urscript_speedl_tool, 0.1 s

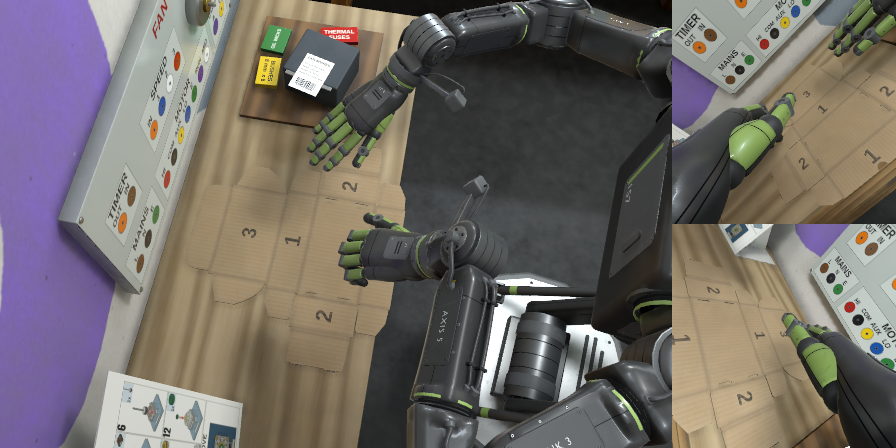R 61 1032 596, -7 100 -5, -83 -9 -56, 28, tips 57 104 74, 26 140 101, 4 153 102, -18 145 98, -39 120 89. L 83 962 343, 1 100 0, 94 0 -34, 0, tips 64 -95 80, 23 -80 105, 5 -84 112, -13 -78 106, -32 -69 91. Base. Camera 1973, 1 92 39, 100 -1 0

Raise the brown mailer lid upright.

speedl(in_tool([0.012, -0.088, 0.139, 0.00, 0.00, 0.00]), a=5) # right
rq_move(181) # right
set_thumb([0.000, 0.000, 0.000]) # right
set_index([0.000, 0.000, 0.000]) # right
set_middle([0.000, 0.000, 0.000]) # right
set_ring([0.000, 0.000, 0.000]) # right
set_little([0.000, 0.000, 0.000]) # right
speedl(in_tool([-0.071, -0.054, 0.207, 0.08, 0.05, 0.77]), a=5) # left
rq_move(255) # left
set_thumb([0.000, 0.000, 0.000]) # left
set_index([0.000, 0.000, 0.000]) # left
set_middle([0.000, 0.000, 0.000]) # left
set_ring([0.000, 0.000, 0.000]) # left
set_little([0.000, 0.000, 0.000]) # left
set_base([0.000, 0.000, 0.00])
